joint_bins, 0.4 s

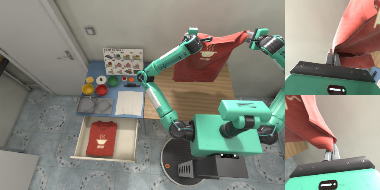R joints 107 37 -56 105 59 -95 -38, 630 -171 925, 89 10 -44, 43 4 90, 4. L joints 100 34 -46 105 53 -101 -43, 629 183 928, 90 -9 -43, -43 4 -90, 3. Torso joints 747. Base. Camera -167 405 1625, 45 7 -89, 6 -100 -5

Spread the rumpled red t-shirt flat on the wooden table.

126 124 117 111 118 141 123 0 123 125 121 111 117 141 121 0 126 128 128 128
